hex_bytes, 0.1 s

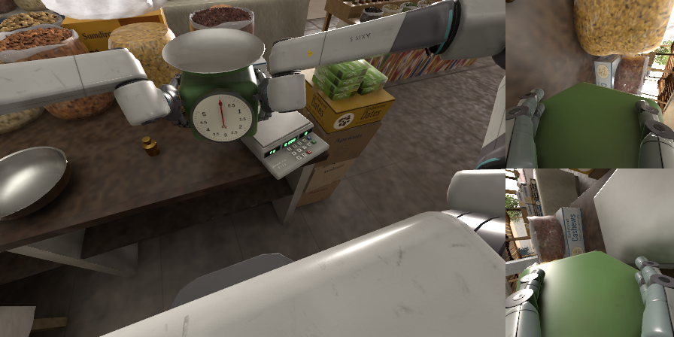R 21 371 564, -24 55 80, 14 83 -53, 126, tips 0 -75 145, 12 74 147, -12 75 146. L -221 371 531, 2 55 83, -1 -83 55, 126, tips 0 75 145, 12 -74 147, -12 -75 146. Camera 1593, 0 81 58, 100 0 0

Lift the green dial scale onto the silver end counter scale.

8EE7FA80280383081C00080080080080080080080080080072B83F8778037D181D000800800800800800800800800800
